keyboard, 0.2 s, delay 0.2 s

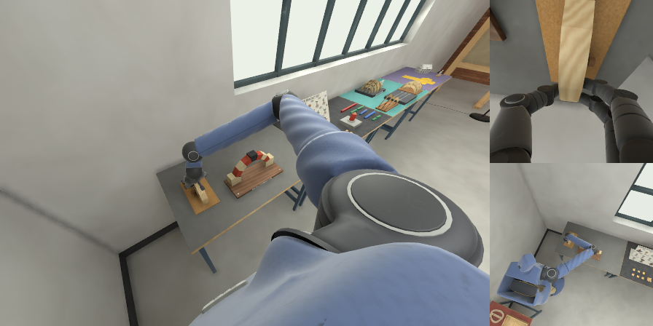R -298 769 605, -27 84 47, -81 6 -58, 30, tips 0 -29 176, 15 24 178, -15 23 177. Base. Head -40 45. Camera 876, 0 72 70, 100 0 0

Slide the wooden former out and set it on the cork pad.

> r4 s1 z6 thumb 0 -3 0 index 0 3 0 middle 0 3 0
